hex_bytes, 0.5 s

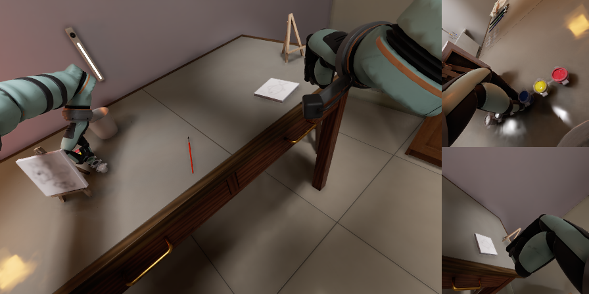R 114 194 336, -5 85 52, -9 -53 84, 0, tips 18 37 67, 14 40 105, 5 37 62. L -441 350 382, 2 100 -1, 38 0 92, 0, tips 11 -34 105, 14 -44 106, 6 -37 57. Camera 363, -14 69 71, 98 20 0

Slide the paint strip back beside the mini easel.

800800800800800800FFF8008008008008008008008008007FF7FB761800800800B638168EF7EB7F872B7F87F380E836
